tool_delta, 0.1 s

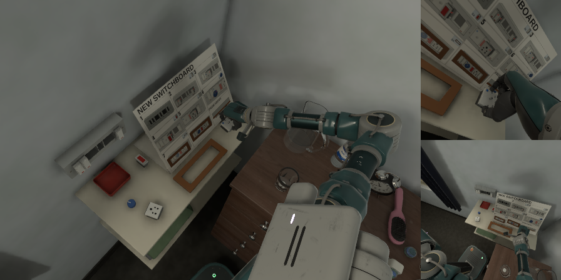R 170 934 624, -3 99 17, -76 -13 63, 24, tips 15 19 124, 15 73 125, 7 44 66, -10 40 58, -21 40 53. Base. Camera 1011, 9 86 50, 99 -11 0

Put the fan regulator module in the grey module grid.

R529506479489494505485t501523494i503477494m500500498r500500499l500501499 B500500500
